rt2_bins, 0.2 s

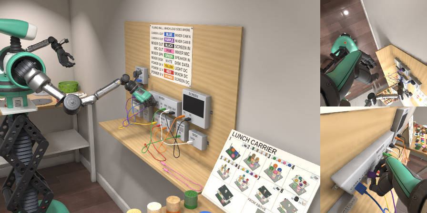R 643 -445 216, 51 13 -85, 25 -97 0, 7, tips 14 31 106, 18 63 108, 7 45 63, -10 43 56, -22 42 51. L 404 253 409, 35 -91 -21, -10 -26 96, 20, tips 15 -29 124, 21 -64 125, 4 -65 125, -12 -65 122, -28 -67 109. Base. Camera -285 -2025 737, 51 82 -28, 85 -53 1

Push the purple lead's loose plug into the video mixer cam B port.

0 129 129 128 128 128 128 255 129 129 128 128 128 128 128 128 128 128 128 128 128 128 128 128 128 128 128 128 128 201 128 128 128 128 128 128 128 128 128 128 128 128 128 128 128 128 128 128
